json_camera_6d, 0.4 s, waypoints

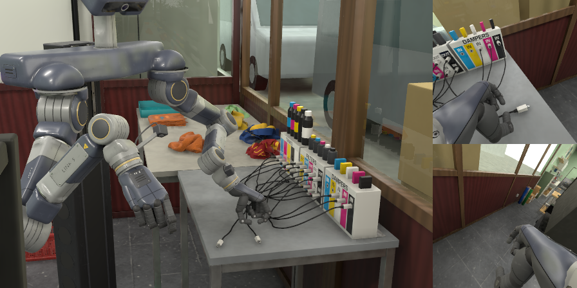R -110 174 1055, 22 89 40, 52 24 -82, 36, tips 15 12 111, 15 82 113, 7 44 74, -10 40 66, -21 39 60. L 116 248 1518, 8 99 -10, -97 6 -22, 7, tips 18 -31 106, 18 -63 108, 6 -43 74, -10 -41 66, -21 -39 59. Base. Camera 692, 0 -96 -28
{"right": {"position": [-0.110, 0.174, 1.055], "rotation": [0.824, -0.388, 0.413, 0.522, 0.236, -0.820], "gripper": 0.036, "thumb": [0.015, 0.012, 0.111], "index": [0.015, 0.082, 0.113], "middle": [0.007, 0.044, 0.074], "ring": [-0.010, 0.040, 0.066], "little": [-0.021, 0.039, 0.060]}, "left": {"position": [0.116, 0.248, 1.518], "rotation": [0.217, -0.117, -0.969, -0.973, 0.056, -0.224], "gripper": 0.007, "thumb": [0.018, -0.031, 0.106], "index": [0.018, -0.063, 0.108], "middle": [0.006, -0.043, 0.074], "ring": [-0.010, -0.041, 0.066], "little": [-0.021, -0.039, 0.059]}, "base": [0.000, 0.000, 0.000]}

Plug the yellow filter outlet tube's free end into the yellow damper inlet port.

{"right": {"position": [-0.110, 0.174, 1.055], "rotation": [0.824, -0.388, 0.413, 0.522, 0.235, -0.820], "gripper": 0.036, "thumb": [0.015, 0.012, 0.111], "index": [0.015, 0.082, 0.113], "middle": [0.006, 0.043, 0.074], "ring": [-0.010, 0.040, 0.066], "little": [-0.021, 0.039, 0.060]}, "left": {"position": [0.122, 0.279, 1.506], "rotation": [0.151, -0.108, -0.983, -0.987, 0.041, -0.156], "gripper": 0.007, "thumb": [0.018, -0.031, 0.107], "index": [0.018, -0.063, 0.108], "middle": [0.006, -0.044, 0.075], "ring": [-0.010, -0.041, 0.066], "little": [-0.021, -0.039, 0.059]}, "base": [0.000, 0.000, 0.000]}
